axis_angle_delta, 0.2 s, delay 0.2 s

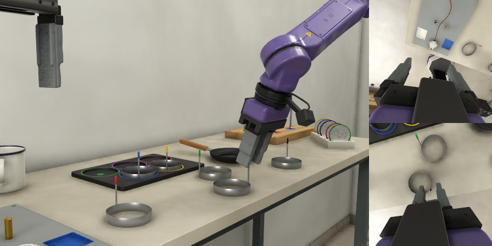R 445 -152 65, 34 -3 -94, -11 -99 0, 30. L 480 338 234, 0 0 -100, 12 -99 0, 94. Camera 55 592 250, 59 -79 -14, -80 -60 1

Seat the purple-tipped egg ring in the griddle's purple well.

right position: 0.0 0.0 -0.6; rotation: 0.54 -0.84 0.03 0.1
left position: 0.0 0.0 0.0
